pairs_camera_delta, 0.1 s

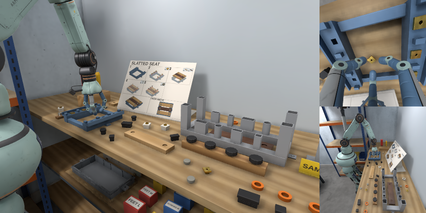R -314 22 956, 9 95 29, -16 -27 95, 34, tips 0 -25 147, 22 12 146, -22 13 147. Base. Camera 354, -2 -95 -30

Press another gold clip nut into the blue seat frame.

position x=+3 y=-6 z=-1 rotation rx=+1.0 ry=+6.9 rz=+4.6 grip=-1 thumb thumb_x=+0 thumb_y=+0 thumb_z=+0 index index_x=+0 index_y=+0 index_z=+0 middle middle_x=-1 middle_y=+0 middle_z=+0
